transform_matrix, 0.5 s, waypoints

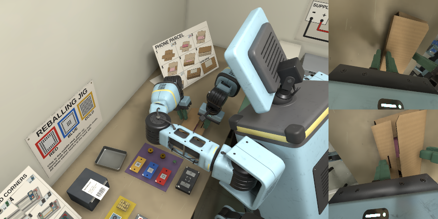R 394 15 37, 13 5 -99, 93 33 14, 0. L 510 56 38, -31 -10 -95, -89 -32 33, 16. Base. Camera -82 732 1017, 51 -47 -72, -67 -74 0
right matrix: -0.330 0.935 0.132 0.394 0.944 0.326 0.050 0.015 0.003 0.141 -0.990 0.037; gripper: 0.000
left matrix: 0.334 -0.891 -0.308 0.510 -0.942 -0.318 -0.103 0.056 -0.006 0.325 -0.946 0.038; gripper: 0.016
base: 0.000 0.000 0.000

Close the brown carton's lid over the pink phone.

right matrix: -0.328 0.936 0.130 0.396 0.945 0.325 0.046 0.015 0.001 0.138 -0.990 0.030
left matrix: 0.327 -0.881 -0.341 0.502 -0.945 -0.307 -0.111 0.053 -0.007 0.359 -0.933 0.036; gripper: 0.030
